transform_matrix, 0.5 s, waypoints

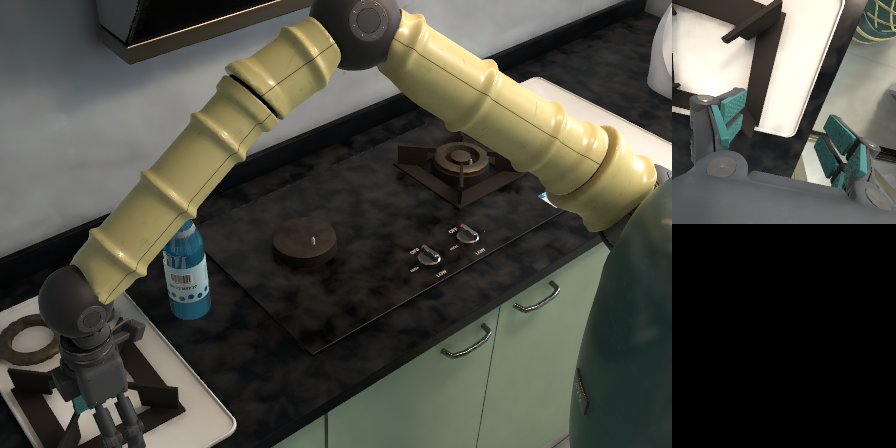R 835 2 95, -1 1 -100, -60 80 1, 96. Base. Camera 530 749 1040, 0 -78 -62, -100 0 0
matrix: -0.799 -0.601 -0.008 0.835 -0.601 0.799 0.012 0.002 -0.001 0.015 -1.000 0.095; gripper: 0.096
base: 0.000 0.000 0.000

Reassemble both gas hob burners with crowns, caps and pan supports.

matrix: -0.873 -0.487 -0.007 0.855 -0.487 0.873 0.013 -0.032 0.000 0.015 -1.000 0.094; gripper: 0.059
